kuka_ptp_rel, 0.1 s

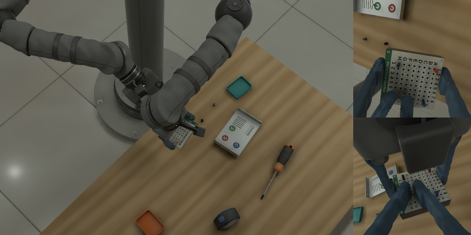R joints 74 32 -85 107 -143 50 39, 596 59 148, 48 63 -61, 63 -73 -26, 3. L joints 87 3 -93 47 -138 130 47, 619 78 115, -19 24 -95, 74 -60 -30, 89. Camera 1211 -19 1460, -43 6 -90, 7 100 3

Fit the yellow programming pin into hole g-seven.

R: PTP_REL {A1 0.21, A2 -0.03, A3 0.05, A4 -0.21, A5 0.42, A6 -0.03, A7 -0.27}
R: GRIP(0.0)
L: GRIP(79.1)
